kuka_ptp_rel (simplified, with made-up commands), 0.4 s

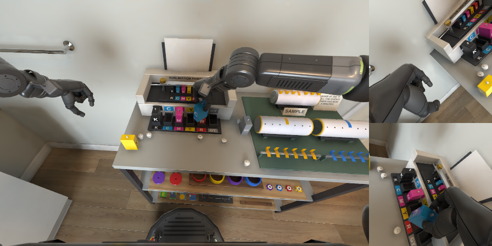R joints 101 39 -100 110 72 -54 41, 476 -63 170, -1 -1 -100, 79 61 -1, 13, tips 15 27 124, 15 65 125, 7 45 63, -10 42 56, -22 41 51. L joints 45 75 -31 117 74 -72 20, 441 343 191, 0 -1 -100, -96 27 0, 21, tips 15 -22 124, 15 -72 126, 7 -44 74, -10 -40 66, -21 -39 59. Torso joints 316. Base. Head 0 50. Camera 80 1 561, 62 0 -78, 0 -100 0

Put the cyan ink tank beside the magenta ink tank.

R: PTP_REL {A1 -2.46, A2 -12.05, A3 5.19, A4 -16.57, A5 15.38, A6 0.91, A7 -25.88}
R: GRIP(0.0)
L: GRIP(20.6)
